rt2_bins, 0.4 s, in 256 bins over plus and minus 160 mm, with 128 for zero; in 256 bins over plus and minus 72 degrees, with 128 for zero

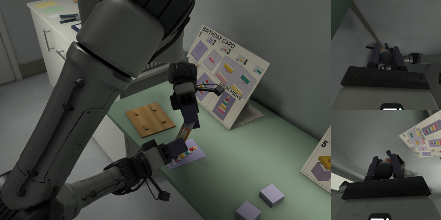R 92 -43 229, 83 55 9, -28 55 -79, 28. L 125 20 266, 18 -92 -35, -19 -38 91, 29. Base. Camera 82 -643 825, -4 79 -62, 100 5 0

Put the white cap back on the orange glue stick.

0 130 133 131 128 128 128 255 126 124 126 128 128 128 254 128 128 128
